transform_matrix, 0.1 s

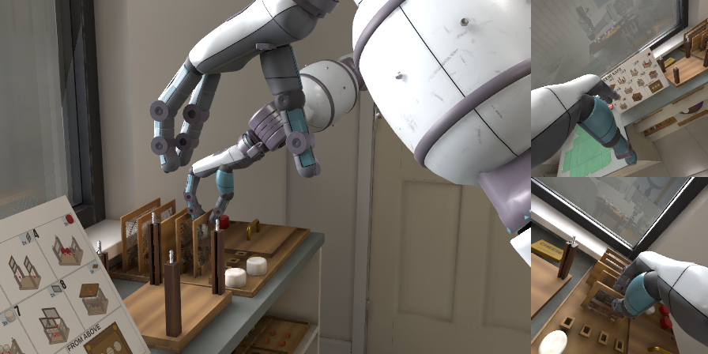R 783 -119 135, 16 0 -99, 99 -2 16, 15, tips 21 40 153, 34 76 155, 9 76 155. L 459 546 411, 0 1 -100, -100 2 0, 119, tips 21 14 152, 30 -130 154, 6 -130 154. Base. Camera 230 1171 543, 30 -93 -23, -95 -31 0
right matrix: 0.021 0.987 0.157 0.783 1.000 -0.021 -0.003 -0.119 0.000 0.157 -0.988 0.135; gripper: 0.015; thumb: 0.021 0.040 0.153; index: 0.034 0.076 0.155; middle: 0.009 0.076 0.155
left matrix: -0.023 -1.000 -0.001 0.459 -1.000 0.023 0.007 0.546 -0.007 0.001 -1.000 0.411; gripper: 0.119; thumb: 0.021 0.014 0.152; index: 0.030 -0.130 0.154; middle: 0.006 -0.130 0.154
base: 0.000 0.000 0.000

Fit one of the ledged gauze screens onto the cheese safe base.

right matrix: 0.021 0.987 0.157 0.784 1.000 -0.021 -0.003 -0.120 0.000 0.157 -0.988 0.134; gripper: 0.008; thumb: 0.021 0.045 0.153; index: 0.034 0.070 0.155; middle: 0.009 0.071 0.155
left matrix: -0.023 -1.000 -0.001 0.459 -1.000 0.023 0.007 0.546 -0.007 0.001 -1.000 0.410
